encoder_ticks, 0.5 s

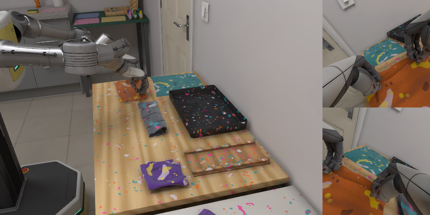R joints 81 47 -83 101 -132 60 -93, 650 -54 833, 6 16 -99, 100 2 6, 1, tips 17 42 135, 25 59 136, 6 59 136, -11 60 131. L joints 52 46 -64 119 27 -78 86, 638 95 833, 6 -16 -99, -100 -1 -6, 3, tips 17 -41 134, 25 -61 135, 7 -60 135, -11 -61 131. Torso joints 635. Base. Camera 528 -1284 1427, 16 86 -49, 98 -20 -4
2967,2583,1107,3197,545,2733,990,1,17,42,135,25,59,136,6,59,136,-11,60,131,2644,2572,1317,3406,2359,1160,3026,3,17,-41,134,25,-61,135,7,-60,135,-11,-61,131,635,0,0,2048

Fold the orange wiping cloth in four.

2969,2583,1107,3191,559,2730,982,7,17,38,135,25,63,136,6,63,136,-11,63,131,2646,2572,1319,3408,2371,1155,3025,13,16,-35,134,25,-66,135,7,-67,135,-11,-66,131,635,0,0,2048
